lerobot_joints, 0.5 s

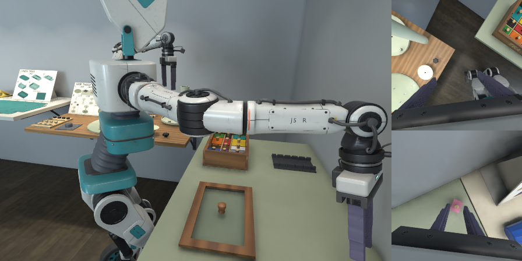R joints 90 87 -86 48 80 -84 35, 324 -803 114, 6 -20 -98, -96 -29 0, 42. L joints 141 66 -114 113 -63 104 -134, 359 320 276, 0 0 -100, 0 -100 0, 128. Torso joints 324. Camera -147 -982 480, 44 84 -32, 89 -46 2
{"right_j1.pos": 90.2, "right_j2.pos": 86.7, "right_j3.pos": -85.7, "right_j4.pos": 48.0, "right_j5.pos": 80.3, "right_j6.pos": -83.7, "right_j7.pos": 34.8, "right_grip.pos": 33, "left_j1.pos": 141.1, "left_j2.pos": 65.9, "left_j3.pos": -114.0, "left_j4.pos": 113.1, "left_j5.pos": -62.6, "left_j6.pos": 103.6, "left_j7.pos": -133.7, "left_grip.pos": 100, "t1.pos": 323.9}

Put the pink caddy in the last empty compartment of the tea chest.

{"right_j1.pos": 82.1, "right_j2.pos": 86.6, "right_j3.pos": -89.5, "right_j4.pos": 47.8, "right_j5.pos": 87.8, "right_j6.pos": -74.6, "right_j7.pos": 35.7, "right_grip.pos": 33, "left_j1.pos": 141.1, "left_j2.pos": 65.9, "left_j3.pos": -114.0, "left_j4.pos": 113.2, "left_j5.pos": -62.6, "left_j6.pos": 103.6, "left_j7.pos": -133.7, "left_grip.pos": 100, "t1.pos": 323.9}
